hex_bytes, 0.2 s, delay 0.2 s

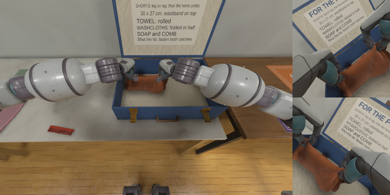R 98 461 480, -5 97 25, -16 -25 95, 1, tips 22 52 151, 29 73 155, 7 72 154. L -89 457 483, 5 97 25, -17 26 -95, 1, tips 20 -49 152, 25 -69 154, 5 -70 153. Base. Head 0 54. Camera 622, 0 81 58, 100 0 0

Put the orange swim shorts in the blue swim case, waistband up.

82273084483E7FA803FFF80080080080080080080080080081D8D28467B27FE801FFB800800800800800800800800800800800800800800
